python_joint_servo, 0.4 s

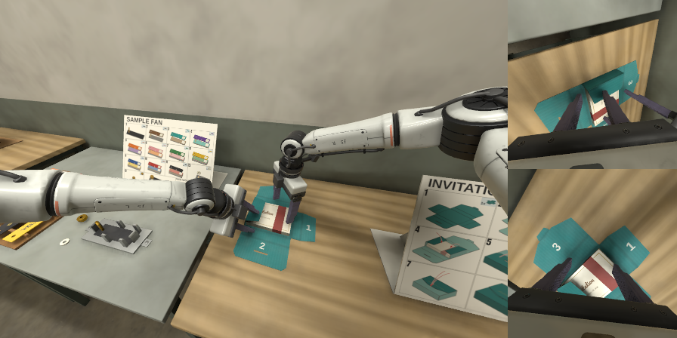R joints 106 33 -125 87 -75 64 131, 526 -210 32, 4 1 -100, -99 -9 -5, 99. L joints 96 14 -115 95 -102 33 143, 496 -93 31, 26 -51 -82, 74 -44 51, 50. Torso joints 367. Base. Camera 152 -18 502, 79 -18 -59, -22 -97 0
right.servo_j([1.858, 0.580, -2.183, 1.516, -1.308, 1.111, 2.288])
right.gripper.move(0.099)
left.servo_j([1.672, 0.253, -2.013, 1.653, -1.780, 0.578, 2.503])
left.gripper.move(0.050)
torso.move(0.367)
base.move(0.000, 0.000, 0.000)

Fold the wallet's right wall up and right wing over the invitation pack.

right.servo_j([1.891, 0.615, -2.187, 1.567, -1.330, 1.106, 2.310])
right.gripper.move(0.100)
left.servo_j([1.652, 0.247, -2.024, 1.641, -1.807, 0.564, 2.515])
torso.move(0.366)
